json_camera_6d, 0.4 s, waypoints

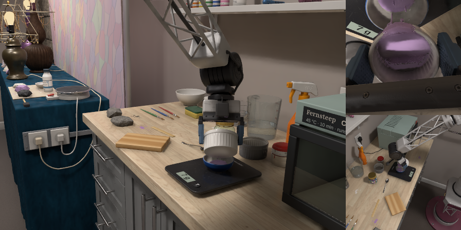R 125 66 870, -3 99 -12, 100 3 -6, 89. Camera 1319, 1 -96 -28
{"arm": {"position": [0.125, 0.066, 0.870], "rotation": [0.053, 0.120, 0.991, 0.998, 0.025, -0.056], "gripper": 0.089}}

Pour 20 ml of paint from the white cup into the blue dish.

{"arm": {"position": [0.125, 0.066, 0.870], "rotation": [0.053, 0.121, 0.991, 0.998, 0.025, -0.056], "gripper": 0.079}}
